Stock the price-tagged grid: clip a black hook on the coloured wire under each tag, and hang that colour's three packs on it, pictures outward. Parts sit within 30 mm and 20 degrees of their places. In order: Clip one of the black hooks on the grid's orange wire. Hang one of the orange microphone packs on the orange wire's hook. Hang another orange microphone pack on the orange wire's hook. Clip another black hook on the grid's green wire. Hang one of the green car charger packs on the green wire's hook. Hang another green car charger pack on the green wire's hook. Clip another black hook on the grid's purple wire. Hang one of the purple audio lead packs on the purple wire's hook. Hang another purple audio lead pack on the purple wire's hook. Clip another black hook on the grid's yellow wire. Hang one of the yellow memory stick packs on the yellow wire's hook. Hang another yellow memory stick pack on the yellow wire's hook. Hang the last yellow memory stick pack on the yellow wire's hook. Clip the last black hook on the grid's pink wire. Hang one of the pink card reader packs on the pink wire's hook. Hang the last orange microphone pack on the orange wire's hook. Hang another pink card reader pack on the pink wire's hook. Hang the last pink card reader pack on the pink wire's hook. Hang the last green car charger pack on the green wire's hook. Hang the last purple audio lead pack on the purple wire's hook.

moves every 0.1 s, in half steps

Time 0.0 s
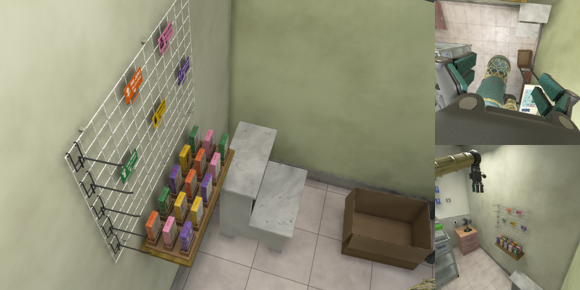C551 R600604433499600500552501586112e702605411

hold
B503500504
B510500516
B519501531
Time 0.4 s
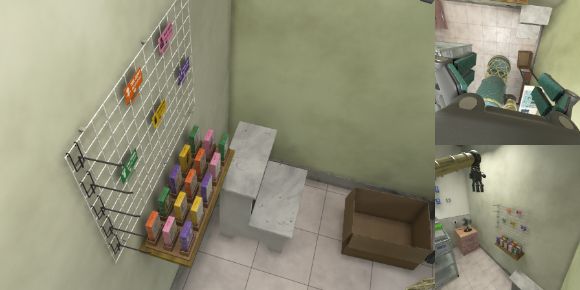C551 R598603432499600500550501587112e699605411

R489504498 B528501545
B535502555
B539502564
R499500496 B542503568
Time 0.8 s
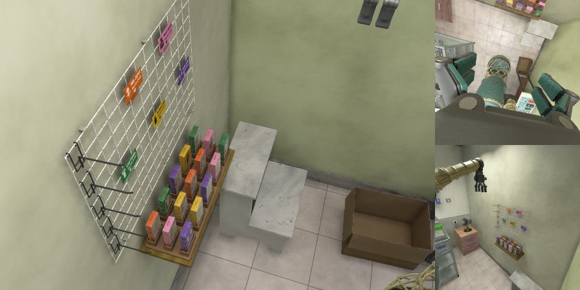C551 R567604411500600500532501595112e676605411

B543503568
R497500496 B541502563
B536502557
B530502549
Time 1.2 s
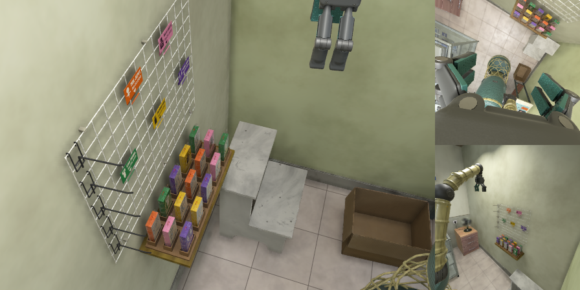C551 R542604385500600500513500599112e647605406

B521501534
R506496502 B512501518
R508496507
hold
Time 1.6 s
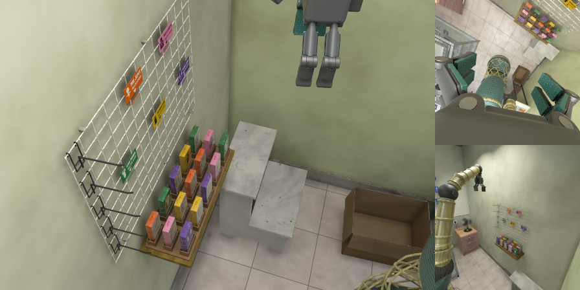C551 R537604378500600500509500600112e638605403

hold
R498502498
hold
hold
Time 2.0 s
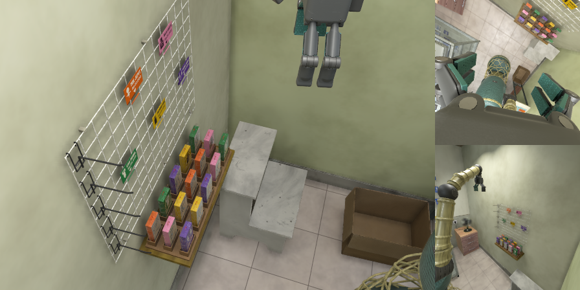C551 R537604378500600500509500600112e639605403

hold
hold
R498490498e500490500
R498476498e500476500
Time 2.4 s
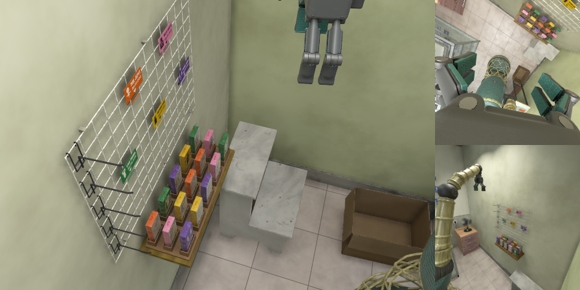C551 R537602378500600500509501600112e639605403

R502464500e502462500
R502456500e498460500
R500446498e492462497
R498452498e494462498
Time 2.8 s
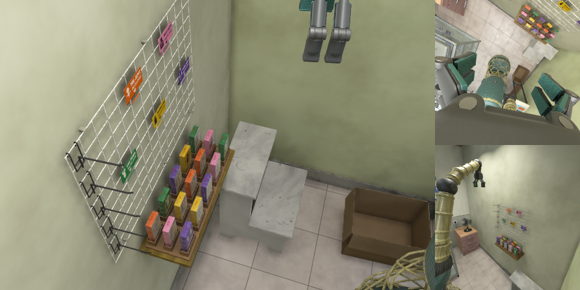C551 R537591378499600499509501600112e638596403

R500458500e500460500
R502460500e500460502
R502460500e502458502
R500462500e502458500
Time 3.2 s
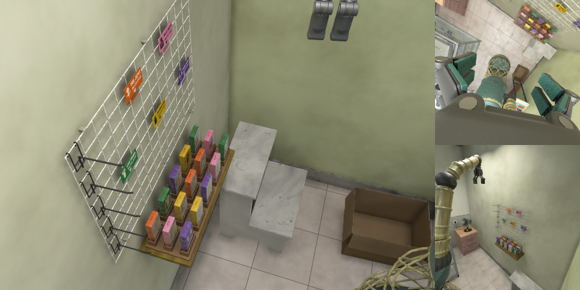C551 R537582378500600499509501600112e638587403

R500462500e500460500
R500462498e500462500
R500460500e500460500
R500458500e500460500
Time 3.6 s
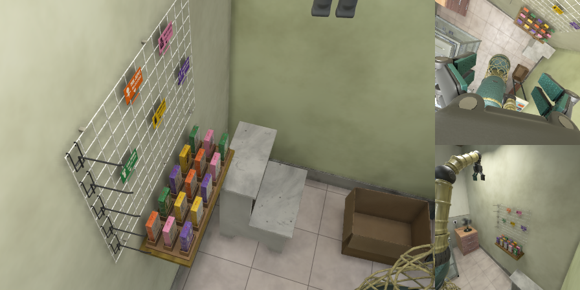C551 R537573378500600500509501600112e638578403

R500460498e500458500
R500460498e500458500
R500462500e504458500
R500470500e510456501
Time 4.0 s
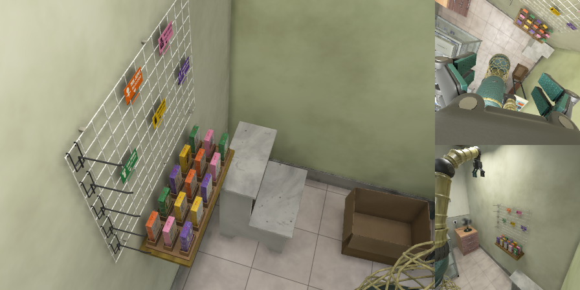C551 R537565378500600500509501600112e638569403

R502484500e508470501
hold
hold
hold
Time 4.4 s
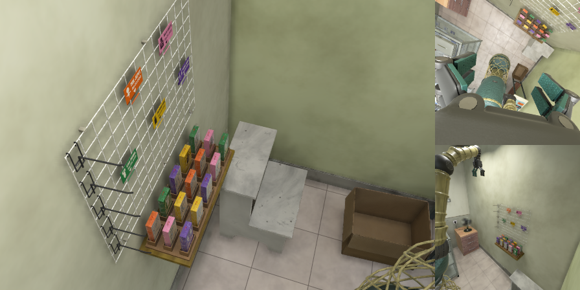C551 R537564378500600499509501600112e639565403

hold
hold
R492510495496496500460
R479526490488490499460
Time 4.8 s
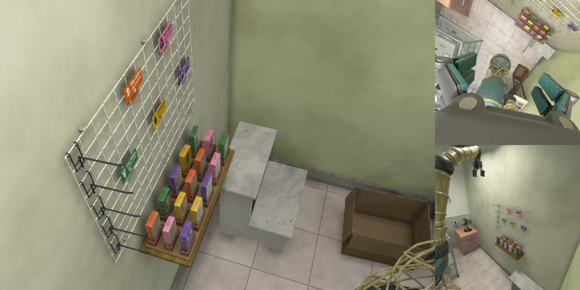C551 R536565378500600497506503600106e638565403

R459552487478482498460
R443572482470476500460
R435584479464472503466
R436586475460472505500
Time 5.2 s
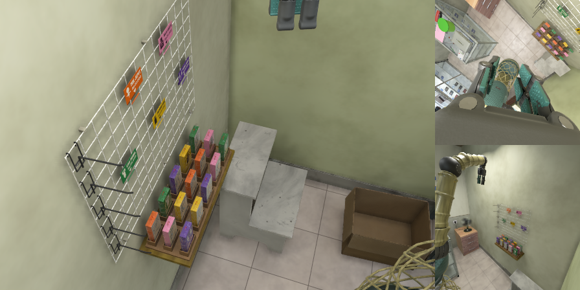C551 R525579374502598478491522597042e633567413

R440586473457474509500
R444580476459478515500
R448574476458484519500
R454570476458486521500
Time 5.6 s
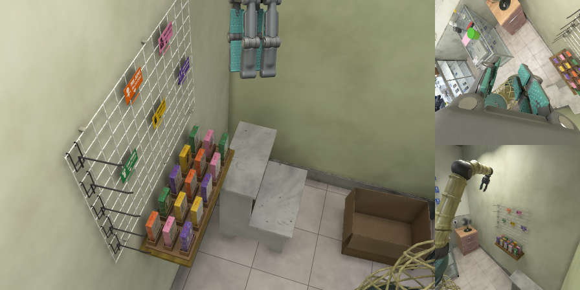C551 R511600367498584446470551581038e626571430

R460566479462490525500
R461564481462494527500
R465556483464498529500
R469552484467502532500
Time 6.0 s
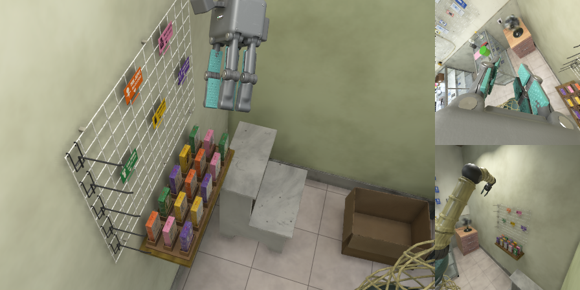C551 R503613363485565426454562564038e623576448

R473550484469504534500
R475546484471508534500
R477544486473512536500
R481540488475514536500
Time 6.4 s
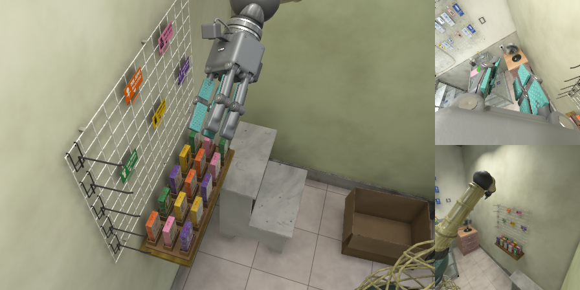C551 R497624360466542416442561554038e620585466

R483538491477516534500
R483534493481518535500
R485530493483520533500
R487528493486522531500
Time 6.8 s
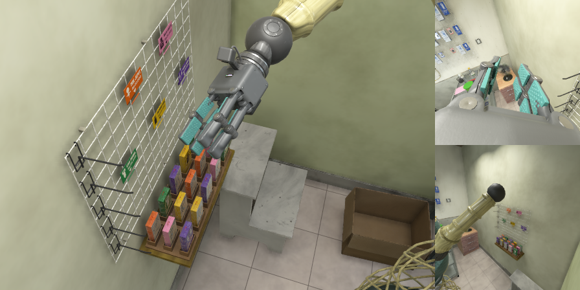C551 R494630358449523417436554555038e612602484

R486526495488526531500
R486524497490530529500
R484522499494532528500e450592528
R484520499496534526500e457564507
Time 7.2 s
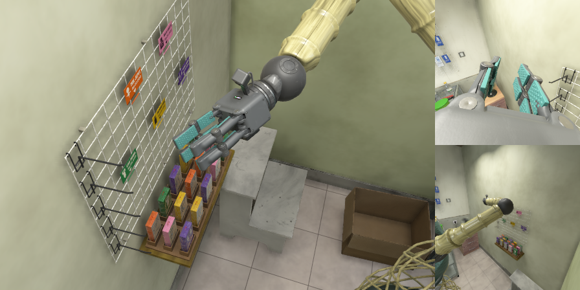C551 R490637358427503432439542568038e601624495

R484518497496536522500e461538487
R480520496499538518500e464512469
R476520500503540512500e469484454
R472520502508542507500e472468442
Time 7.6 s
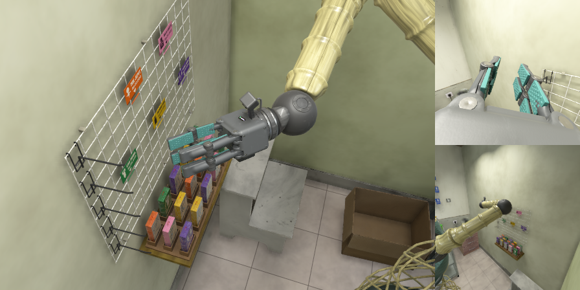C551 R485641358410494456457535583038e594627489

R472518502510542503500
R470518504512542497500
R465518505515542491500
R461518505515540487500
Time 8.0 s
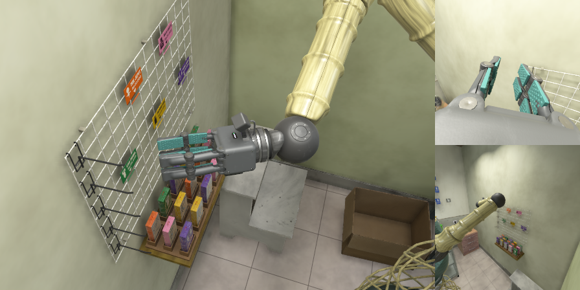C551 R478645360401500485485527595038e589617473

R461516505515538483500e487456415
R459516507518536479500e487464415
R455518509518534475500
R455518507518532471500
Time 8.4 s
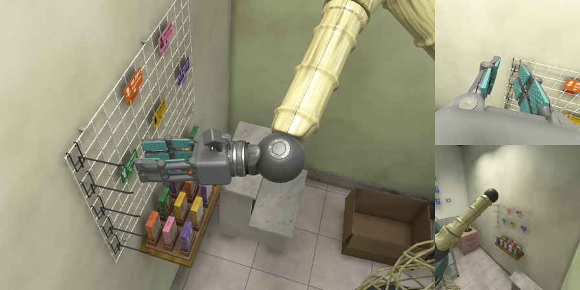C551 R470649361401514508510516598038e586609455

R456516505516528471500
R453516506516526473500
R459514509512518481500
R469510508505508490500
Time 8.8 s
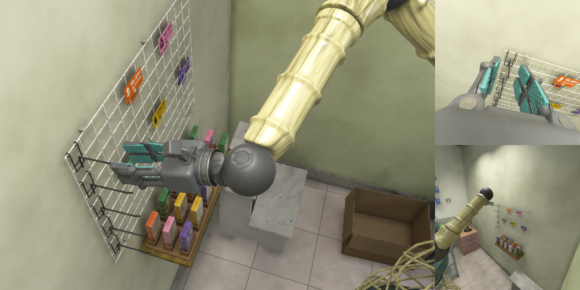C551 R460652363409530528530501596038e583607440

R483506509502504496500
R496500504
hold
hold
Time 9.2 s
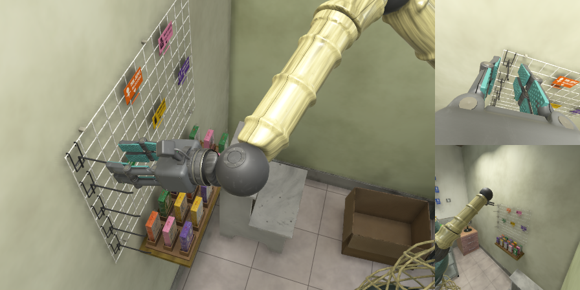C551 R458653364410531530531500595038e582608438

R490504505500500500477e492510505
R477510512
R467514517
R465514517
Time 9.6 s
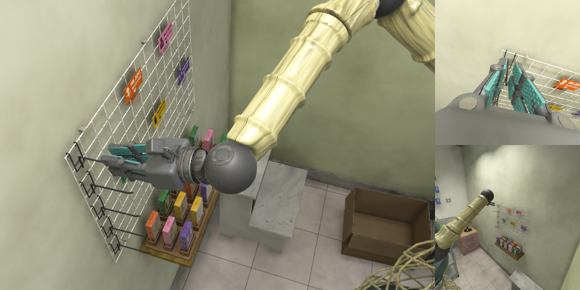C551 R452655367410531530531500595015e580611439

R473510514
R483508511500500500485
R492504505
hold
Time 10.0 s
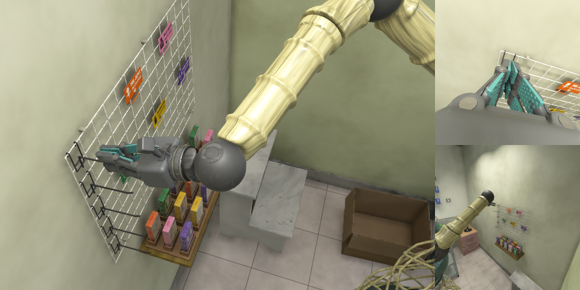C551 R449657368410531530531500595003e578613439

hold
R498498500
R498490500
R498478500
R498468500500500502500
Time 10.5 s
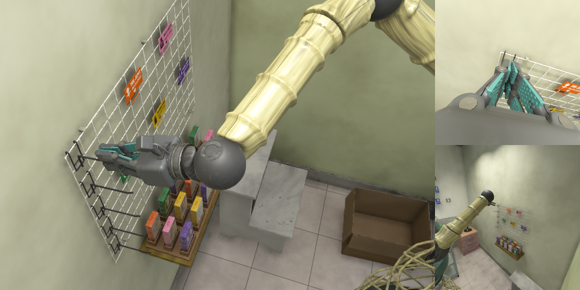C551 R449655368410532530531500595002e579612439

R502466500
R521476494
R539490489e513486509
R544496497
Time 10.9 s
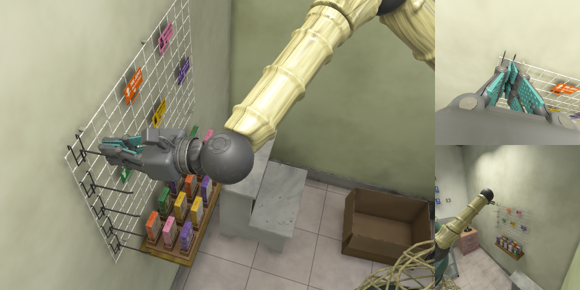C551 R453650367410531530531500595002e581609440

R541502517
R540516549500500498500
R540530577498500496500
R539536593498500496500e529506589
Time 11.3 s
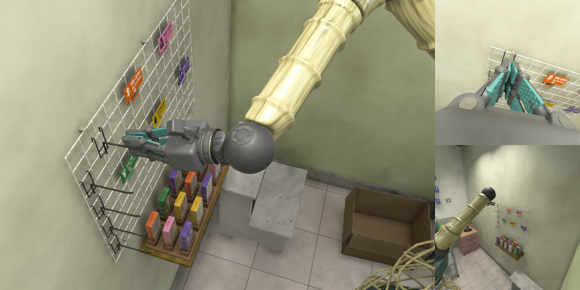C551 R463653377410532529531500595002e587607451

R536540601498500494500e531514595
R532544601e533516591
R530544601498502496500e535518587
R530544601498502494500e538520585
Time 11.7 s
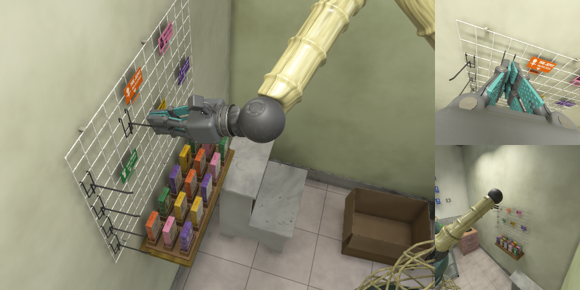C551 R469662396411535529531500595002e594610472

R526544600e538524583
R521544594498500496500e536528577
R513542585e531528565
R503532564500500496500e521522544
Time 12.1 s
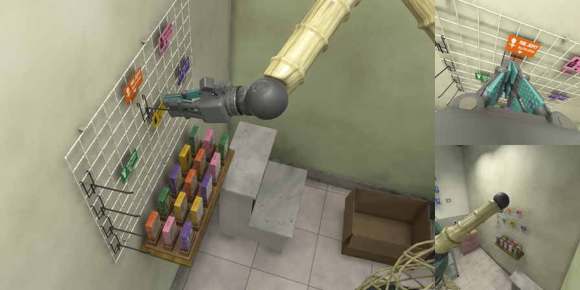C551 R475672418412538529531500595002e602616489

R493522542e508516525
R486510521e499512510
R483502507
R490500501
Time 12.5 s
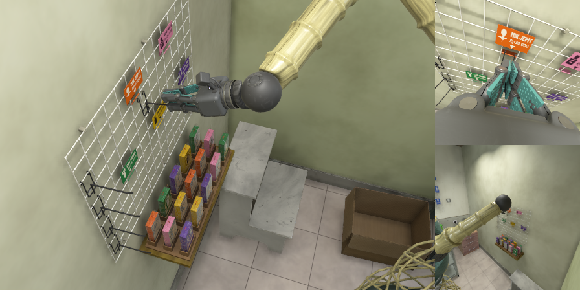C551 R473676426413539529531500595002e603619492

hold
hold
hold
R492500501
